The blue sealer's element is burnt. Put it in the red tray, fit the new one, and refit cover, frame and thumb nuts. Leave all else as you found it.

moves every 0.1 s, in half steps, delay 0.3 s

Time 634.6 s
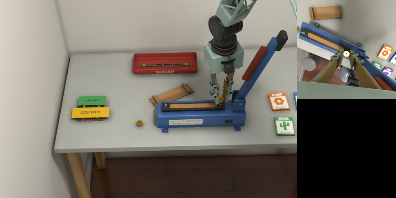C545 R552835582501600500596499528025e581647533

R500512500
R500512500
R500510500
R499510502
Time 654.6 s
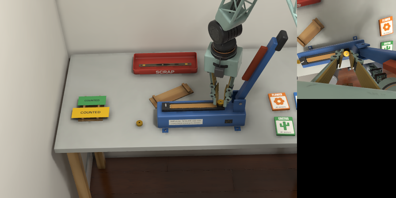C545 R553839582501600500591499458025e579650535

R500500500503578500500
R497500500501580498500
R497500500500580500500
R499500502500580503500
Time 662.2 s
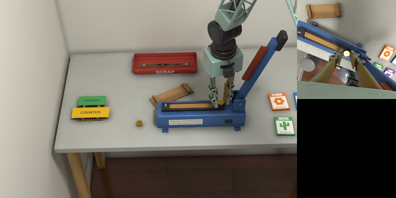C545 R552840581501600500596499528033e579650535

R500500500500500500500
hold
hold
hold
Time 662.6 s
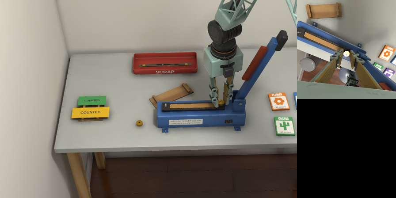C545 R552840582502600500596499528025e579650535

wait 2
R500500500500534500500
R500500500502568501500
R500500500502580501500
R500500500501578498500
R500500500500578500500
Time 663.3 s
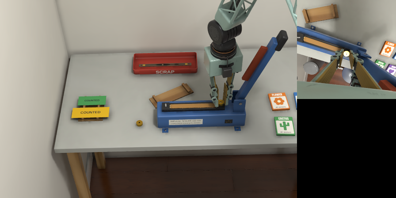C545 R552840582501600500599499510024e579650535

R498500499502580501500
R498500499502580501500
R498500499500578500500
R500500500500578500500
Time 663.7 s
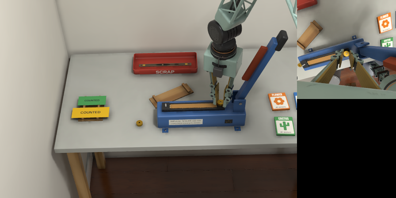C545 R553840582501600500587499451024e579650535

R499500502500580500500
R497500500502580501500
R497500500502578501500
R499500502503578500500
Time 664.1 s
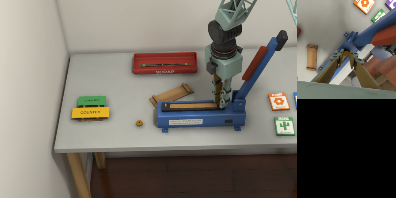C545 R553840582502600500543499410024e579650535

R499500502501580498500
R499500502502580501500
R499500502503578503500
R499500502502578501500
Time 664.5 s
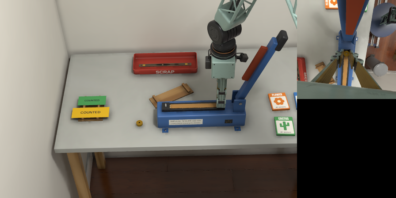C545 R553840582502600500484500401024e579650535

R499500502501580498500
R499500502501580498500
R499500502504578501500
R499500502503578503500
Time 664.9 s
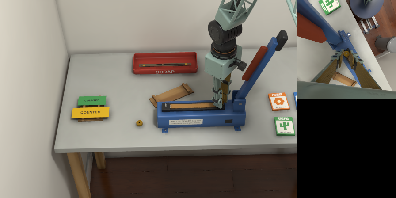C545 R553840582502600499430501429024e579650535

R499500502502580501500
R499500502500580500500
R499500502500578500500
R499500502503578500500
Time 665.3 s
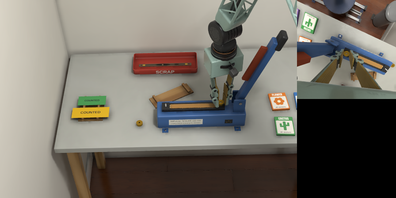C545 R552840581501600501403501475024e579650535

R499500502503580500500
R499500502503580500500
R499500502500578503500
R499500502502578501500
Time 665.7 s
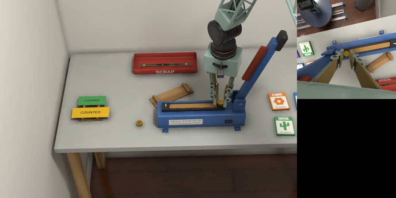C545 R552840581502600500409502542024e579650535

R500500500503578500500
R500500500503578500500
R500500500502578501500
R499500502500580503500
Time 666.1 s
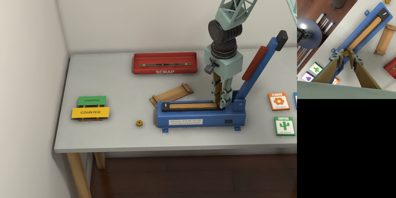C545 R552840582502600500450501587025e579650536

R500500500501580498500
R500500500501578498500
R500500500503578500500
R500500500502578501500
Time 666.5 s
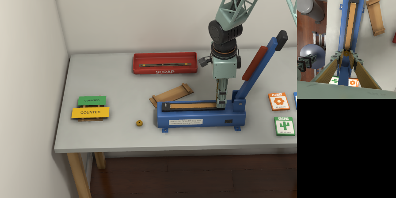C545 R552840582501600500510500600024e579650535

R500500500502570501510
R500500500500538500508
R500500500500510500500
hold
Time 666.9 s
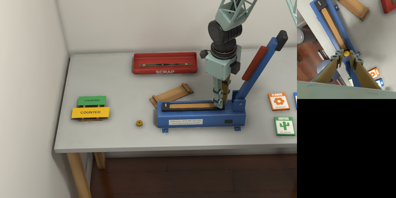C545 R552840582501600500564499577024e579650535

hold
hold
R500500500500490500500
R500500500500460500500
R500500500498432499500
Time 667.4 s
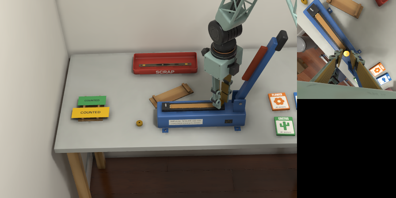C545 R552840582501600500572499570033e579650535

R500500500498420499500
R500500500500420500500
R500500500500420500500
R500500500498420499500
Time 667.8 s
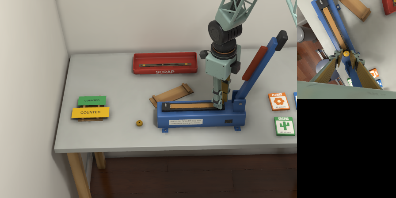C545 R552840582501600500549499587033e579650535

R500500500498420499500
R500500500497422500500
R500500500499422502500
R499500502500420500500
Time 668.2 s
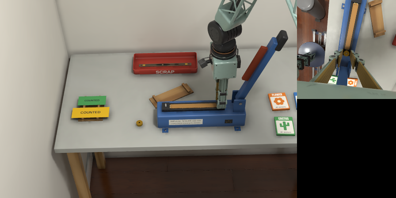C545 R552840582502600500489500599033e579650535

R500500500500420500500
R500500500498422499500
R500500500498422499500
R500500500497420500500
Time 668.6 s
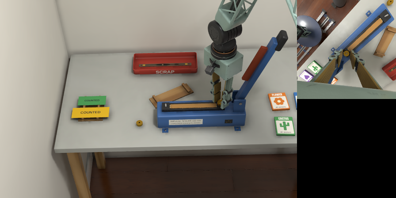C545 R552840582501600500434501575033e579650535

R500500500497420500500
R500500500500420500500
R500500500500422500500
R500500500500422500500
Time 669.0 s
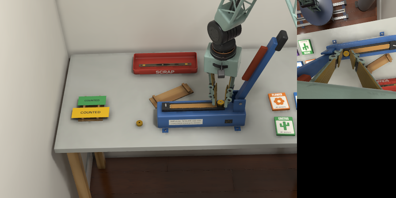C545 R552840582502600500405501531033e579650535

R500500500498420499500
R501500498498420499500
R500500500497420500500
R500500500497422500500
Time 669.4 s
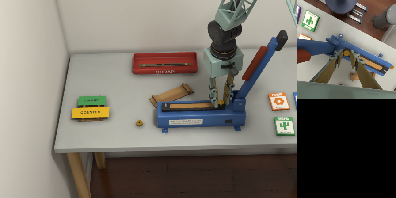C545 R552840582501600500407501463033e579650535

R500500500500422500500
R500500500500420500500
R500500500500420500500
R499500502498420499500
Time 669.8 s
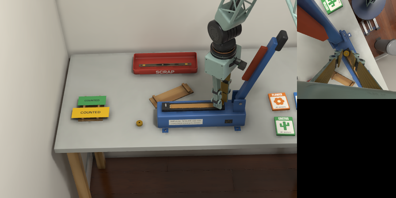C545 R552840582502600500445501416033e579650535

R500500500497422500500
R500500500499446502500
R502500501500478500500
R500500500
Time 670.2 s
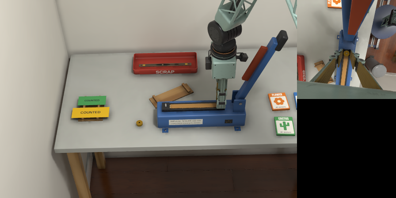C545 R552840582502600500504500400033e578650535

R500500500500502500483
hold
hold
hold
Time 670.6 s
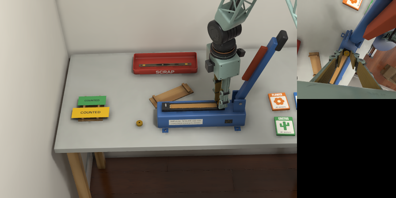C545 R552840582502600500529500404033e579650535

hold
hold
hold
R500500500500524500500
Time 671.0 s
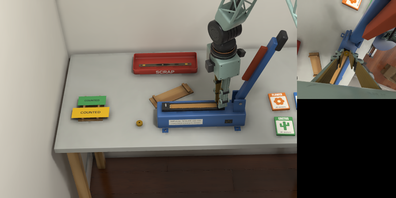C545 R552840582501600500528500404024e579650535

R500500500500558500500
R500500500503574500500
R500500500503578500500
R500500500502572501500
R499500502502542501500
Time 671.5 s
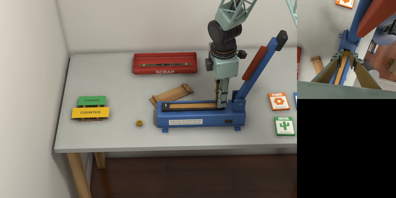C545 R552840582501600500507500400024e579650535

hold
hold
R500500500500504500500
R499500502500528500500
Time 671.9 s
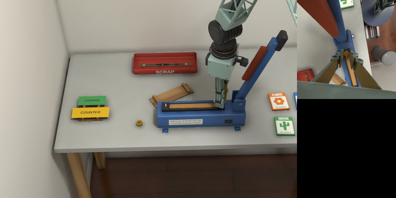C545 R552840582501600500460500408024e579650535

R499500502501554498500
R499500502503564500500
R500500500503566500500
R500500500502566501500
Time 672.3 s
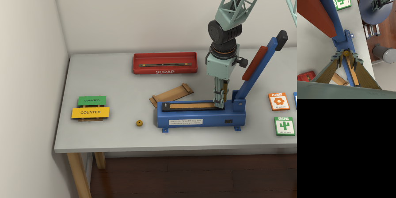C545 R552840582501600500451500413024e579650535

R499500502500568500500
R499500502503566500500
R500500500503566500500
R500500500503568500500
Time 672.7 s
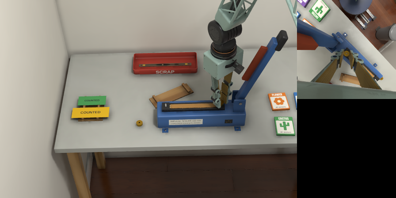C545 R552840582501600500415501447024e579650535

R499500502500568500500
R499500502500566500500
R500500500500498500500
hold
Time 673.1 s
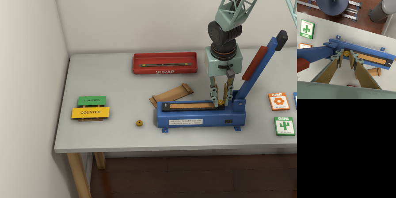C545 R552840582502600501400502496024e579650535

hold
hold
hold
R500500500500526500500
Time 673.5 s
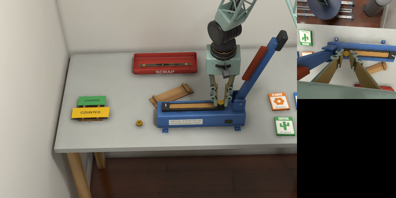C545 R552840582502600500400502509024e579650535

R500500500500552500500
R500500500500540500500
R500500500500514500514
hold
hold
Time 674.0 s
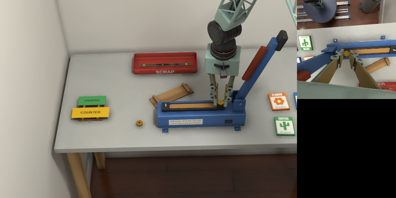C545 R552840582502600500404502527024e579650535

hold
hold
hold
R500498500
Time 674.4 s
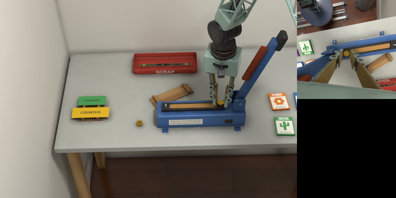C545 R552840582502600500405502533037e579650535

R500490500
R500478500500500500504
R497466500500496500500
R490456499500488500500
R466448497500472500500
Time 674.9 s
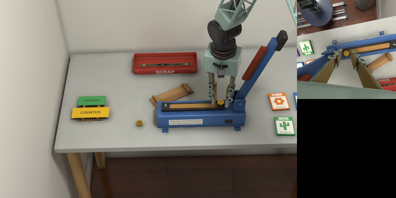C545 R552839582502600500406502533038e579650535

R439446495500456500500
R415456495498444499500
R405474495497436500500
R402490495497430500500
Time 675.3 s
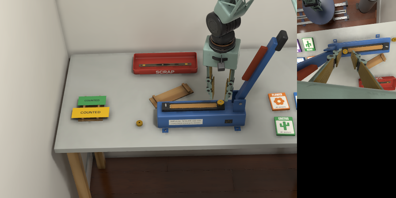C545 R549830581501600501403501522042e580644529

R407498495499428502500
R409504496497428503500
R413508497499430504500
R416516497499430504500
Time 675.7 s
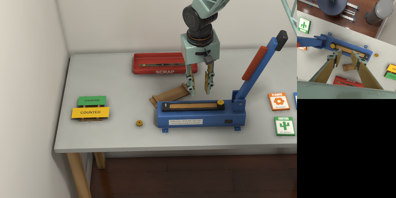C545 R530823580502600500403502475042e572645523

R419518494499430504500
R419524494499430504500
R419528494500428503500
R419536497500430503500
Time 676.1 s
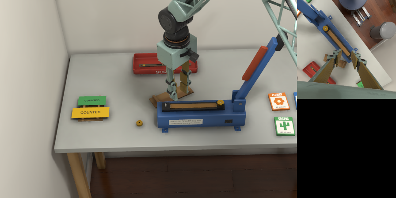C545 R511824579502600500430501429042e561650522

R419542497499430504500
R420554495500430506500
R424566496500434506500
R439576498502442504500
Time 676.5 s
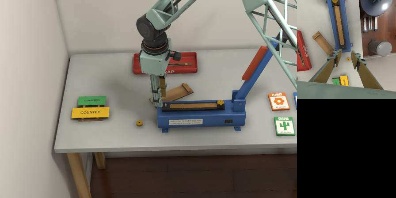C545 R493830578502600500477500403042e549659523

R456580499502452504500
R476564498500468506500
R492542501502482504500
R500518500
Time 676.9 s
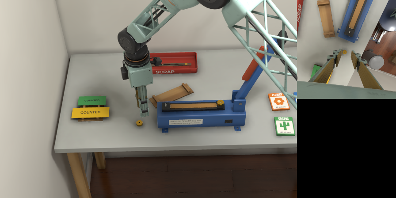C545 R477844577502600499527499404042e536672525

hold
hold
R502500501
R502502501499500502500
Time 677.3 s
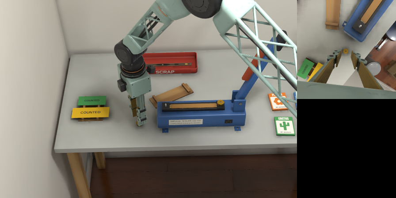C545 R473853577501600500543500410042e531679528

hold
R500500500
hold
R500508503503500500500
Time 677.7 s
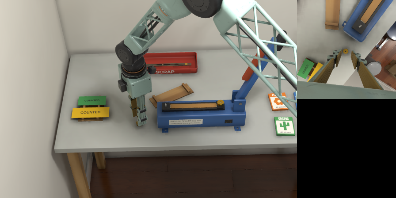C545 R474853577500600500543500410042e532679528

R499518504
R499524504
R500526503
R500524500
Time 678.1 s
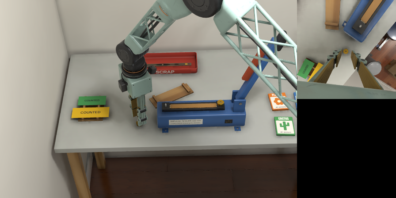C545 R474854577500600500543501410042e532679528

R500522500
hold
R499502502
hold
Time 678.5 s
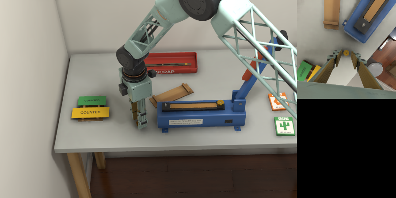C545 R473860578500600501543501410042e530683530

R500500500500500500478
hold
hold
hold
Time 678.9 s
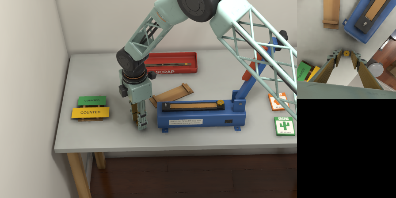C545 R473861578500600501543501410042e529684530

hold
hold
R500500500500500500495
hold
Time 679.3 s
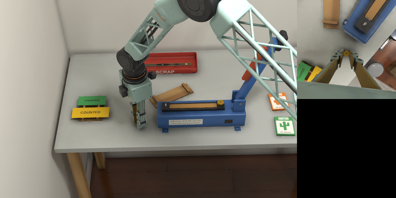C545 R473861578500600501543501410024e530684530

hold
R500490500
R500478500500496500500
R503460500501482498500
R504448501501466498500
R507440501498450499500
R512440502498440499500
R519446503498436499500
